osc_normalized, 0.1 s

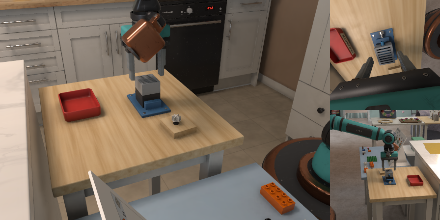R 726 -140 92, 0 0 -100, -100 -6 0, 68. Camera 927 533 378, -31 -82 -49, -94 35 1

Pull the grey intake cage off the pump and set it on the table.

[0.004, 0.001, -0.032, 0.000, 0.000, 0.000, -0.24]
